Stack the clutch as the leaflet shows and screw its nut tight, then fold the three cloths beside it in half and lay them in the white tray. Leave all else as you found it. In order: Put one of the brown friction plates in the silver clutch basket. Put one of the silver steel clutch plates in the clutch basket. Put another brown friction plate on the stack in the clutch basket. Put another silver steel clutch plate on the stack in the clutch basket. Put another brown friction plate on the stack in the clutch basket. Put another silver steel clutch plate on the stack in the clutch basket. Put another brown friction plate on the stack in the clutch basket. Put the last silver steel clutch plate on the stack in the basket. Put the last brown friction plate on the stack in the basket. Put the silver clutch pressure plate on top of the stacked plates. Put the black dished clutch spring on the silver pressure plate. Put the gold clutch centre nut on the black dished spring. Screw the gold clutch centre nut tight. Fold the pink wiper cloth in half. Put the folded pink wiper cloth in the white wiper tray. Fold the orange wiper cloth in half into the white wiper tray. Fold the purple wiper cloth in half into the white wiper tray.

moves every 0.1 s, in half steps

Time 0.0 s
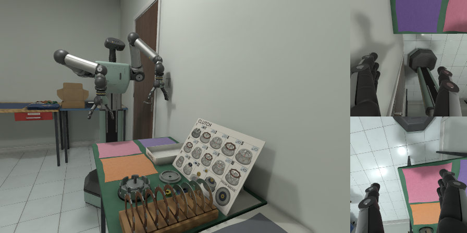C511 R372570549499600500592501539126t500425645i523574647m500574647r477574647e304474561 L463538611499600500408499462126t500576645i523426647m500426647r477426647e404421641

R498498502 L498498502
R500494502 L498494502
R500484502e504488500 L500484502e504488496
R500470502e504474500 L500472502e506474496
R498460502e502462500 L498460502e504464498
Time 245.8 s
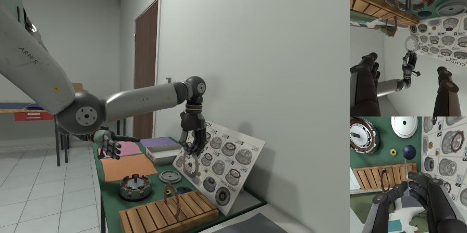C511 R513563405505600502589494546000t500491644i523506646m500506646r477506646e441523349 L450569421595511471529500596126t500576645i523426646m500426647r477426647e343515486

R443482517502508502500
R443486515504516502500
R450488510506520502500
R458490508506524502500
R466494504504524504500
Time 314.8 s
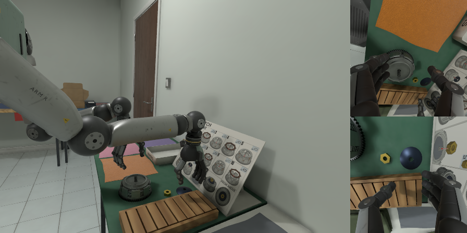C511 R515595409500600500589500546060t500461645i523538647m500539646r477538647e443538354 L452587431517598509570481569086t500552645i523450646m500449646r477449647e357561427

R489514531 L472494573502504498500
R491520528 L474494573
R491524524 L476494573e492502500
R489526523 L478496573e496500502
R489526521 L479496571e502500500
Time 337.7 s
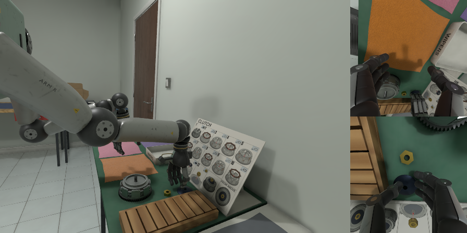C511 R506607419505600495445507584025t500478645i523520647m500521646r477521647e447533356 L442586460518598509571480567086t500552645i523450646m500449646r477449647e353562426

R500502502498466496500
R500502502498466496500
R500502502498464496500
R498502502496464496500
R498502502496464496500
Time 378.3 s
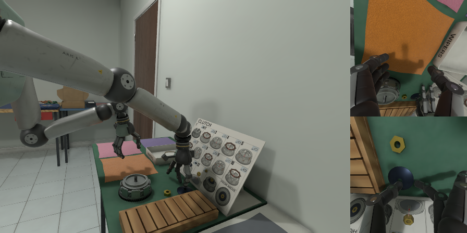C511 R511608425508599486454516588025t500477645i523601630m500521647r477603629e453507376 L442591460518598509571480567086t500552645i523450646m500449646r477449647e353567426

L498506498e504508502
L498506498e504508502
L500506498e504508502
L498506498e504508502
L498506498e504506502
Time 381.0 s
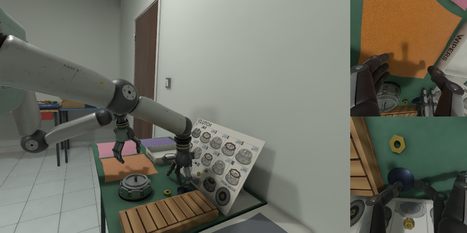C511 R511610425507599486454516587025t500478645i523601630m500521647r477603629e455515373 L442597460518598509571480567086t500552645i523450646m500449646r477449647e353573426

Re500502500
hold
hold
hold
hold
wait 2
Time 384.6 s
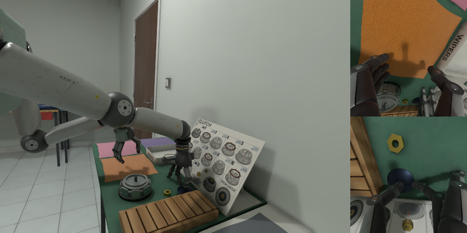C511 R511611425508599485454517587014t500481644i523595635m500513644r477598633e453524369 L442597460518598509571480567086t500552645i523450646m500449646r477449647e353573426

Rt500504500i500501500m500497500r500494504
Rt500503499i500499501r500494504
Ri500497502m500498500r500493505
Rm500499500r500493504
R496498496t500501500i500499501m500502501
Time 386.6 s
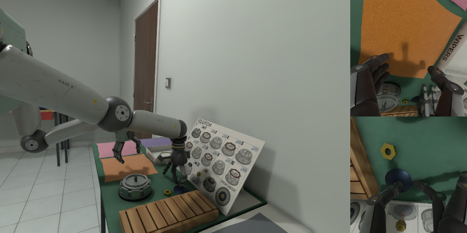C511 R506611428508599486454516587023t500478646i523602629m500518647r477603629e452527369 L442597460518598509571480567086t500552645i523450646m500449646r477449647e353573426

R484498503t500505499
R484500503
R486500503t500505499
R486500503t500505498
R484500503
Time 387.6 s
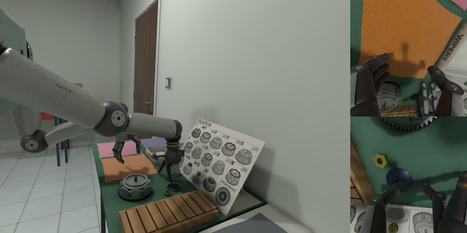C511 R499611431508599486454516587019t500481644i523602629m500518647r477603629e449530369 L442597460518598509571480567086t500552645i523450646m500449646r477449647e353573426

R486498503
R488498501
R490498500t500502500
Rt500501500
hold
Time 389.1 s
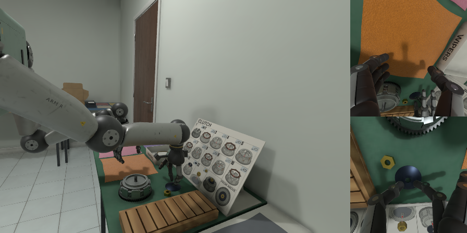C511 R501607427501600500454500589020t500480645i523603629m500518647r477603629e449539361 L442597460518598509571480567086t500552645i523450646m500449646r477449647e353573426

R498498498
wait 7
Rt500497501m500503501
Rt500487504m500516504
Rt500465505m500536504
Rt500452501m500542501
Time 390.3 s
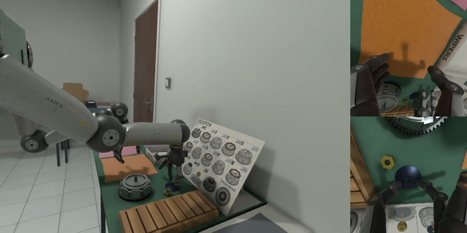C511 R501608427501600500454500589045t500470649i523603629m500532651r477603629e449539361 L442597460518598509571480567086t500552645i523450646m500449646r477449647e353573426

Rt500455496m500541496
R498498498m500527495
hold
Rt500494498
Rt500497499
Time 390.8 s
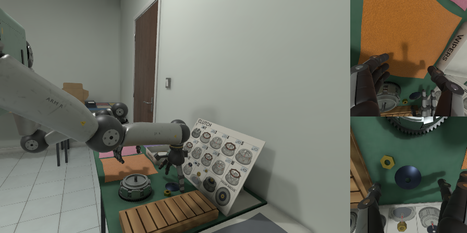C511 R501608427501600500454500589126t500427646i523603629m500574647r477603629e449539361 L442597460518598509571480567086t500552645i523450646m500449646r477449647e353573426

R498498498t500501499m500497499
Rt500505499m500493499
R498500498500500502500t500508499m500490499
Rt500510500m500490500
R498500498t500510500m500490500
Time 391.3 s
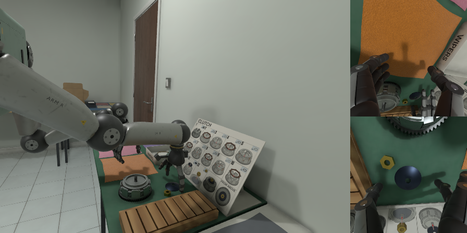C511 R501608427500600500454500589112t500434645i523603629m500564646r477603629e449538361 L442597460518598509571480567086t500552645i523450646m500449646r477449647e353573426

R498500498t500509500m500489500
R498500498t500507500m500489500
R498500498t500506499m500488500
Rt500506499m500488498
R498500496t500507499m500488493
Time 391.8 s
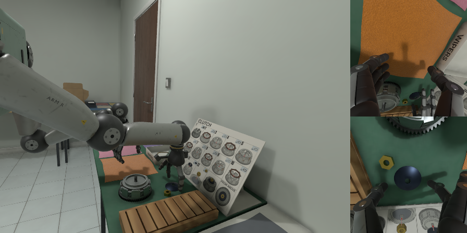C511 R501609427500600500454500589085t500444645i523603629m500547646r477603629e449538361 L442597460518598509571480567086t500552645i523450646m500449646r477449647e353573426

R498500496t500508500m500495498
R498500498t500509500m500496495
R498500498t500509496
R498500498t500509493
R498500498t500500501i500499501m500496499r500499501
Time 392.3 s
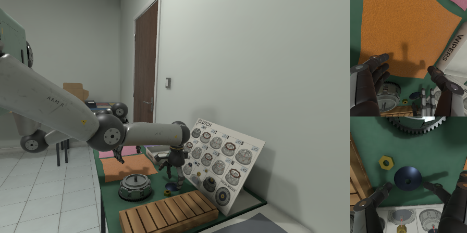C511 R501609427500600500454500589065t500456642i523603629m500538640r477603629e449538361 L442597460518598509571480567086t500552645i523450646m500449646r477449647e353573426

R498500498t500501499i500500499m500500499r500500501
R498500498t500503497i500500499
R498500498t500506498i500499500m500497499r500499501
R498500498t500501497i500501499m500501500r500499500
R498500498t500500497i500500501r500501499
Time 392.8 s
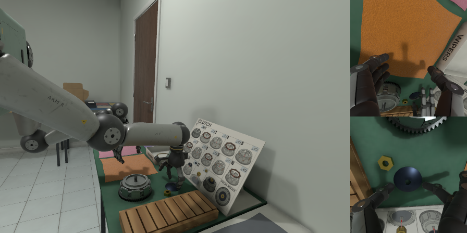C511 R501610427500600500454500589059t500460640i523602629m500536639r477601631e449538361 L442597460518598509571480567086t500552645i523450646m500449646r477449647e353573426

R498500498r500502498
R498500496i500500501r500504496
R498500496r500503497
R498502498r500503497
Ri500501499r500502498
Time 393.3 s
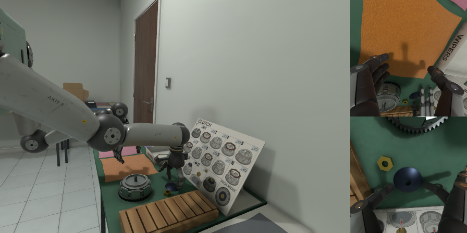C511 R501611427500600500454500589060t500460637i523601631m500538639r477600631e449538361 L442597460518598509571480567086t500552645i523450646m500449646r477449647e353573426

Ri500502498
hold
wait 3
R496500496t500502500i500502498m500498500
R496502496t500505499i500499500m500493499r500501499
R496504496t500502500i500502498m500499500r500503497
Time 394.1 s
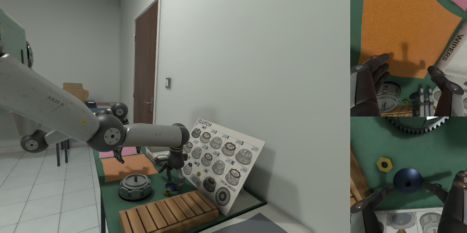C511 R500612427500600500454500589055t500462637i523599633m500535639r477599632e449538361 L442597460518598509571480567086t500552645i523450646m500449646r477449647e353573426

R498504496t500503499i500501499m500496499r500502498
R498504496t500504499i500499501m500495499r500498501
R498502498i500496503r500495504
Rt500498500i500504496m500504499r500503498
Ri500505496
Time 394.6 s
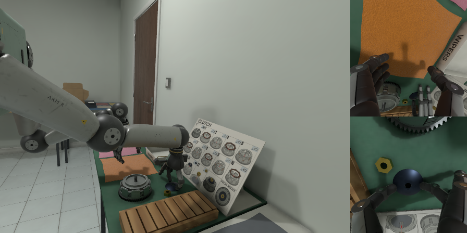C511 R500613427500600500454500589050t500465636i523597633m500533638r477595636e449538361 L442597460518598509571480567086t500552645i523450646m500449646r477449647e353573426

Rt500496500i500507494
hold
Rr500504496
hold
Rr500504496
Rr500504496
Rr500507494
hold
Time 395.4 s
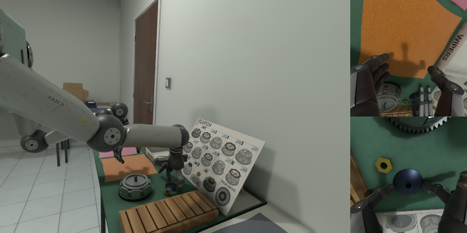C511 R500613427500600500454500589058t500461636i523603629m500537637r477598633e449538361 L442597460518598509571480567086t500552645i523450646m500449646r477449647e353573426

R498500498r500504496
R498502498
hold
R498500498
hold
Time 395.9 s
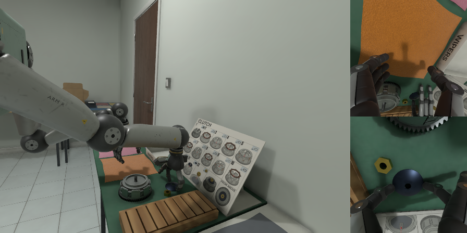C511 R500614427500600500454500589058t500461636i523603629m500537637r477602629e449538361 L442597460518598509571480567086t500552645i523450646m500449646r477449647e353573426

hold
R498498498
R498500498
hold
R498500498
hold
R498500498
R498502498
hold
R498502498
hold
R498504498
hold
R498498498t500500501
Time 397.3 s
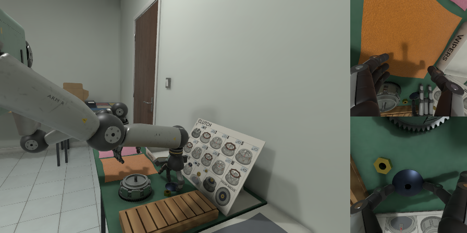C511 R500614427500600500454500589058t500462635i523603629m500537637r477602629e450538361 L442597460518598509571480567086t500552645i523450646m500449646r477449647e353573426

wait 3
Rt500499501
hold
hold
R498500498500500500500
R498500498498500500500
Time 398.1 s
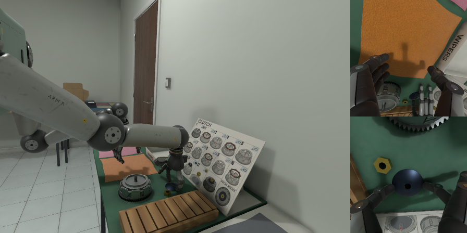C511 R500614427500600500454500589058t500461636i523603629m500537637r477602629e450538361 L442597460518598509571480567086t500552645i523450646m500449646r477449647e353573426

R498502498
hold
R498502498500500498500
hold
R498504498
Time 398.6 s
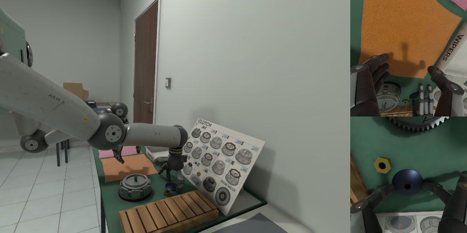C511 R500614427501600498454502589058t500461636i523603629m500537637r477602629e450537361 L442597460518598509571480567086t500552645i523450646m500449646r477449647e353573426

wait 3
R498504496
hold
hold
Rt500504495m500496495
R496506496t500505493m500495494
R496504498
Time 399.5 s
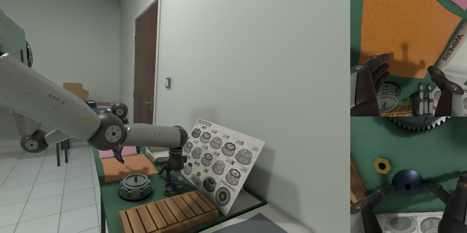C511 R500615427501600498454502589056t500462633i523603629m500536634r477602629e450537361 L442597460518598509571480567086t500552645i523450646m500449646r477449647e353573426

R496500498500500500500t500503499m500497500
Rt500503503i500497503m500493501r500498502
Rt500504503i500494505m500490500r500495504
Rt500505502r500494505
Rt500507499i500494505m500490497r500494505
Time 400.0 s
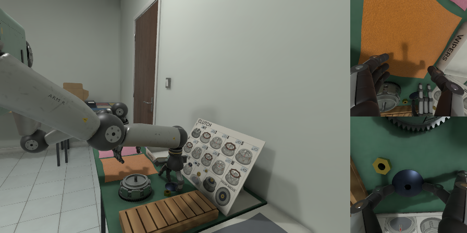C511 R500615427501600498454502589056t500461634i523598633m500536634r477599632e449537361 L442597460518598509571480567086t500552645i523450646m500449646r477449647e353573426

Ri500494505r500494505
Ri500494505r500493505
Ri500493505r500493504
Rr500493504
Rr500493504
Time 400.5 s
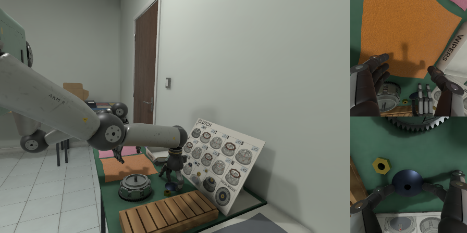C511 R500615427501600498454502589056t500462634i523593637m500535634r477592637e449537361 L442597460518598509571480567086t500552645i523450646m500449646r477449647e353573426

R500504496
Ri500495503r500493504
hold
R498504494498500500500
Ri500493504
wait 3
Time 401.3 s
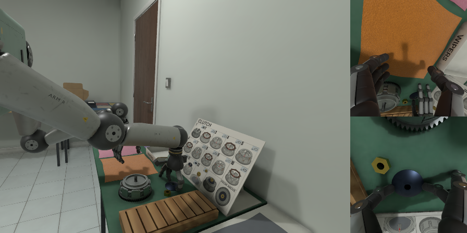C511 R500614427500600499454501589056t500462634i523591638m500535634r477590638e450537361 L442597460518598509571480567086t500552645i523450646m500449646r477449647e353573426

hold
R500502494
Ri500493504
R498500492
R498498492
R500498494
R500496494i500493504m500491498r500494503
R498494494
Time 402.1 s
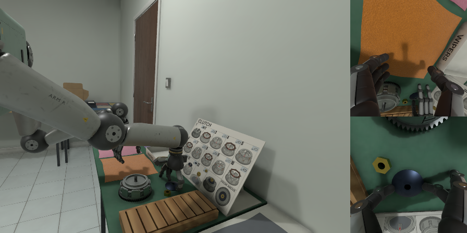C511 R500614427500600499454501589056t500462634i523588640m500535634r477588639e450537361 L442597460518598509571480567086t500552645i523450646m500449646r477449647e353573426

R498492496i500493504r500495503
R498490496i500493504
R498486496
R498484498i500495502r500496502
R498484500
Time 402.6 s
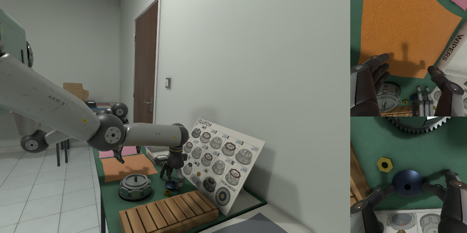C511 R500612427501600498454502589056t500462634i523580644m500535634r477583642e449538361 L442597460518598509571480567086t500552645i523450646m500449646r477449647e353573426

R498484498r500496502
R498486498
R498490498i500499500r500497502
hold
hold
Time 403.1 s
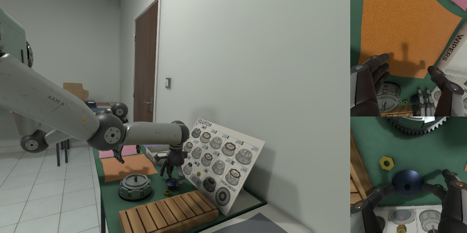C511 R500609427501600498454502589056t500462634i523577645m500535634r477578645e449538361 L442597460518598509571480567086t500552645i523450646m500449646r477449647e353573426

hold
R498492498 L498494498
R498480498e502478502 L498480498e504482502
R496464498e502460502 L500464498e504464502
R496452498e502452502 L498454498e506456502
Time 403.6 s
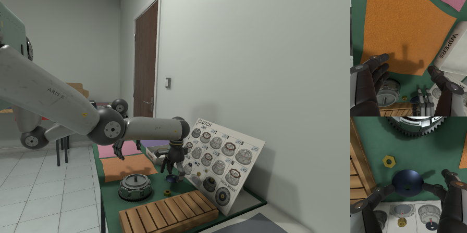C511 R500604427501600498454502589056t500462634i523577645m500535634r477577645e449534362 L442591460518598509571480567086t500552645i523450646m500449646r477449647e353569426

R498450496e502454502 L498452498e506458502
R498454498e504454502 L498454498e506458502
R498466498e504454502 L500468498e500460500
Re504470500 L500486498e500476500
hold
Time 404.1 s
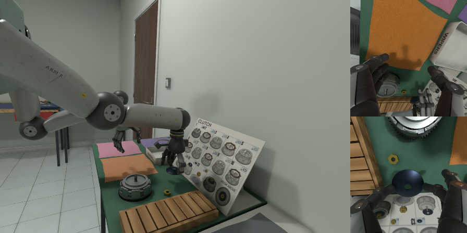C511 R500596427501600498454502589056t500462634i523577645m500535634r477577645e449524362 L442583460518598509571480567086t500552645i523450646m500449646r477449647e353559426

L498498500
hold
hold
hold
Re492508500
Re482520499
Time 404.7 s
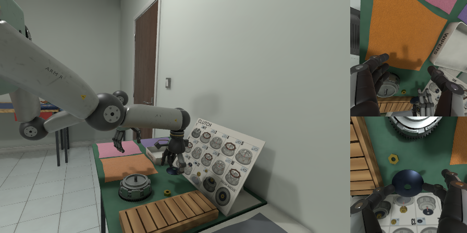C511 R500596427501600498454502589056t500462634i523577645m500535634r477577645e448525361 L442583460518598509571480567086t500552645i523450646m500449646r477449647e353559426

Re476524499
Re478520499
Re482516499
Re484514501
Re486512501
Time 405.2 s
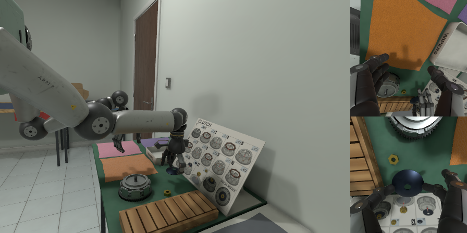C511 R500595427500600498454502589056t500462634i523577645m500535634r477577645e442531361 L442583460518598509571480567086t500552645i523450646m500449646r477449647e353559426

R498498498e488508503
Re490504502
hold
R496498496e492502504
R488496493
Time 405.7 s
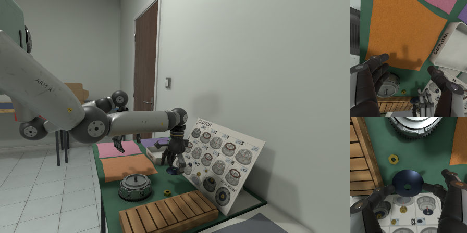C511 R500595427500600498454502589056t500462634i523577645m500535634r477577645e438534361 L442583460518598509571480567086t500552645i523450646m500449646r477449647e353559426

R474496491
R463494490
R455494488
R453494488
R455494488
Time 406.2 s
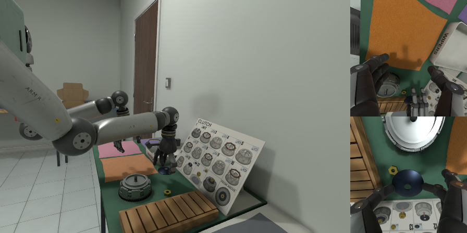C511 R490595424501600498454502589056t500462634i523577645m500535634r477577645e431541357 L442583460518598509571480567086t500552645i523450646m500449646r477449647e353559426

R455494488
R453496488
R453496488
R453494488
R455494488e485514479
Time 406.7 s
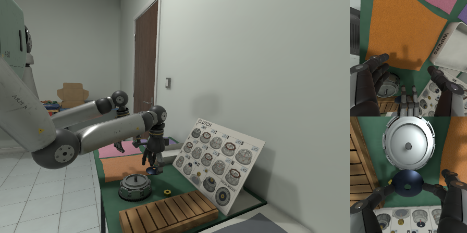C511 R478593422501600498454502589056t500462634i523577645m500535634r477577645e422548351 L442583460518598509571480567086t500552645i523450646m500449646r477449647e353559426

R457494490
R468496492
R478498493
R490498496
R496498498
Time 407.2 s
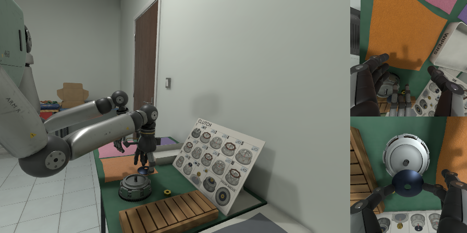C511 R470593420501600498454502589056t500462634i523577645m500535634r477577645e420550347 L442583460518598509571480567086t500552645i523450646m500449646r477449647e353559426

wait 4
R500498498
hold
R500498498
hold
hold
R494500494
R488502491
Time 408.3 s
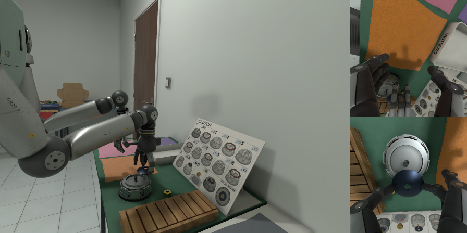C511 R469593420500600498454502589056t500462634i523577645m500535634r477577645e419550347 L442583460518598509571480567086t500552645i523450646m500449646r477449647e353559426

R483504487
R479506485
R477508485
R477510487
R479510487
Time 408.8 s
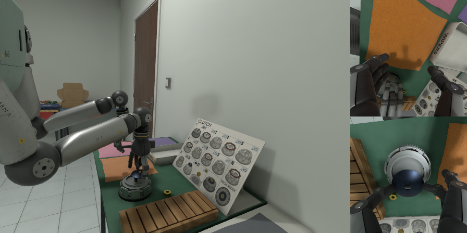C511 R464596416500600498454502589056t500462634i523577645m500535634r477577645e416553343 L442583460518598509571480567086t500552645i523450646m500449646r477449647e353559426

R479510487
R484508491
R490504494
R494502496
hold
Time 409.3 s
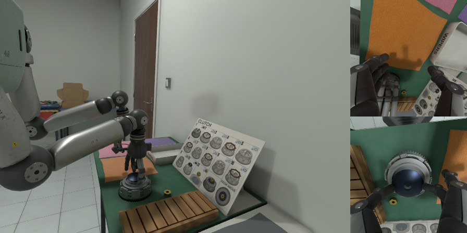C511 R461598415500600498454502589056t500462634i523577645m500535634r477577645e414554340 L442583460518598509571480567086t500552645i523450646m500449646r477449647e353559426

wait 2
R498500498
R496502496
R496504496
R498504498
R498504498
